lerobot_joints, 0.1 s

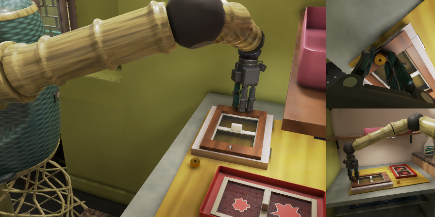R joints 110 11 61 81 115 70 50, 814 94 69, 0 0 -100, 18 -98 0, 35. Torso joints 534. Camera 456 -902 564, 7 89 -45, 100 -7 0
{"j1.pos": 110.5, "j2.pos": 10.9, "j3.pos": 61.3, "j4.pos": 81.1, "j5.pos": 115.0, "j6.pos": 70.4, "j7.pos": 50.3, "grip.pos": 32, "t1.pos": 534.1}

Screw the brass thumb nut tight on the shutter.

{"j1.pos": 108.5, "j2.pos": 11.9, "j3.pos": 64.3, "j4.pos": 81.1, "j5.pos": 112.1, "j6.pos": 72.4, "j7.pos": 24.2, "grip.pos": 32, "t1.pos": 534.1}
